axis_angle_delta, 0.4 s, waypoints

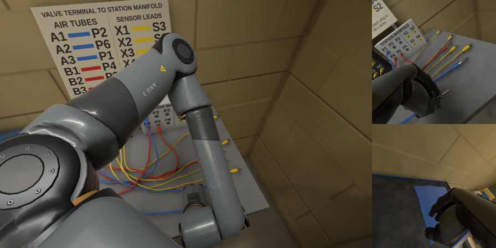R 348 -452 316, -1 1 -100, 3 -100 -1, 23, tips 17 27 123, 25 66 124, 6 66 125, -13 40 67. L 293 116 47, 5 -8 -100, -72 -70 2, 8, tips 17 -36 123, 25 -60 124, 6 -60 124, -13 -42 57. Base. Head 35 48. Camera 115 45 648, 55 38 -74, 57 -82 0

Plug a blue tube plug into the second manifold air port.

right position: 0.0 0.0 0.0; gripper: 2.2; thumb: 0.0 0.0 0.0; index: 0.0 0.0 0.0; middle: 0.0 0.1 0.0; ring: 0.0 0.0 0.0
left position: 1.3 3.5 5.9; rotation: -0.28 -0.24 0.93 25.0; gripper: 0.0; thumb: 0.3 -2.0 -0.8; index: -0.1 0.9 -0.4; middle: 0.0 0.9 -0.4; ring: 0.0 0.0 0.0
head: -0.1 0.0
